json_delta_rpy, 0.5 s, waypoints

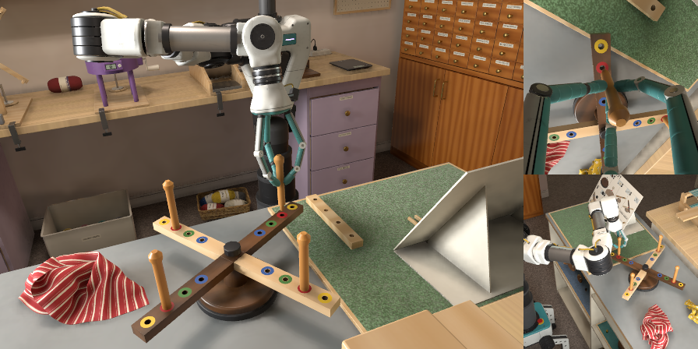R 547 -199 180, 23 0 -97, 97 0 23, 10, tips 0 -12 198, 9 6 198, -10 6 198. Base. Camera 1261 -475 588, -85 28 -46, 34 94 -6

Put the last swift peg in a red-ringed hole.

{"arm": {"position": {"x": -0.7, "y": -0.2, "z": -12.9}, "grip": 0.07, "thumb": {"thumb_x": 0.0, "thumb_y": 16.1, "thumb_z": -5.5}, "index": {"index_x": -25.9, "index_y": -12.0, "index_z": -12.0}, "middle": {"middle_x": 25.9, "middle_y": -13.0, "middle_z": -12.0}}, "base": {"forward": 0.0, "left": 0.8, "turn_left": 0.0}}
